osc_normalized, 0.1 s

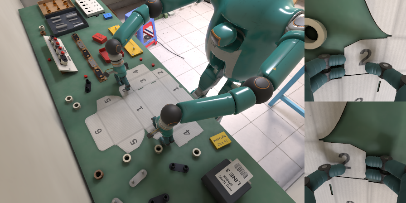R 625 -177 4, 1 20 -98, 0 -98 -20, 31, tips 0 -24 130, 12 23 131, -12 24 131. L 623 152 5, 1 -21 -98, -1 -98 21, 30, tips 0 24 129, 12 -23 131, -12 -23 131. Base. Camera 842 424 751, -32 -48 -82, -83 56 -1

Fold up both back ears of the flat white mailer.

[0.000, 0.011, 0.001, 0.000, 0.000, 0.000, 0.51, 0.000, 0.000, 0.000, 0.000, 0.000, 0.000, 0.000, 0.000, 0.000, 0.003, -0.018, 0.000, 0.000, 0.000, 0.000, 0.50, 0.000, 0.000, 0.000, 0.000, 0.000, 0.000, 0.000, 0.000, 0.000, 0.000, 0.000, 0.000]
